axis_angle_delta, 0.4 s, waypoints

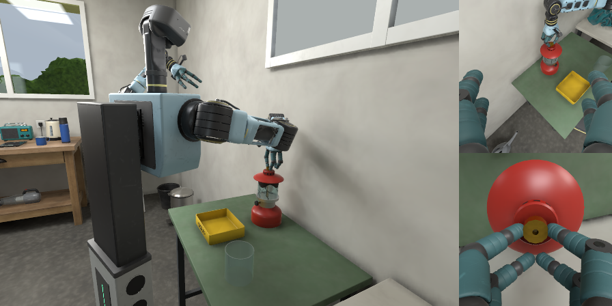R 590 -108 285, 0 0 -100, 58 81 0, 21, tips 19 -18 130, 19 19 131, -19 8 127, -19 -8 127. L 469 341 675, 35 -71 -62, -92 -39 -7, 112, tips 19 66 131, 19 -66 131, -19 -66 131, -19 66 131. Base. Camera -348 -670 600, 72 65 -23, 67 -74 2

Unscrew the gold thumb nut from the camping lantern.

right position: 0.4 1.2 0.0; rotation: 0.00 0.00 1.00 37.1; gripper: 0.6; thumb: 0.0 0.9 -0.3; index: 0.0 -1.4 -0.5; middle: 0.0 -0.2 -0.1; ring: 0.0 0.2 -0.1
left position: 0.0 0.0 0.0; rotation: 1.00 0.06 -0.07 0.1
base: 0.0 0.0 0.0
